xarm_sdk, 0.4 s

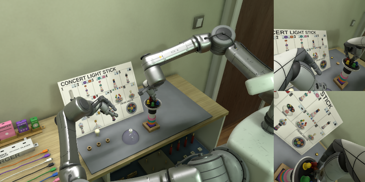R 622 -14 192, -11 -33 -94, 97 -22 -4, 0, tips 17 40 134, 17 61 135, 7 48 72, -11 44 63. L 621 218 215, -29 -65 -71, -91 41 0, 12, tips 15 -31 134, 16 -71 136, 7 -47 80, -11 -43 72. Base. Camera -137 686 986, 64 -50 -59, -60 -80 3
right.set_servo_cartesian([622.3, -13.6, 192.1, -177.8, 20.2, 77.8])
right.set_gripper_position(0)
right.move_thumb(16.8, 39.8, 134.2)
right.move_index(17.5, 61.0, 135.2)
right.move_middle(7.2, 47.6, 71.6)
right.move_ring(-10.6, 44.5, 62.9)
left.set_servo_cartesian([621.4, 218.0, 215.0, -179.8, -45.0, -114.4])
left.set_gripper_position(97)
left.move_thumb(15.3, -30.9, 134.1)
left.move_index(16.4, -70.9, 135.9)
left.move_middle(6.9, -47.0, 80.1)
left.move_ring(-11.1, -43.4, 71.5)
base.move(0.0, 0.0, 0.0)

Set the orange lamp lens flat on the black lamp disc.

right.set_servo_cartesian([623.3, -13.5, 193.1, -177.8, 20.1, 77.8])
right.move_thumb(17.8, 48.7, 131.4)
right.move_index(19.3, 52.0, 132.1)
right.move_middle(7.2, 47.6, 68.9)
right.move_ring(-10.6, 44.8, 60.9)
left.set_servo_cartesian([621.6, 218.1, 214.8, -179.8, -44.9, -114.3])
left.move_thumb(15.2, -31.0, 134.1)
left.move_index(16.2, -70.6, 135.8)
left.move_middle(6.9, -47.1, 79.7)
left.move_ring(-11.2, -43.1, 70.9)
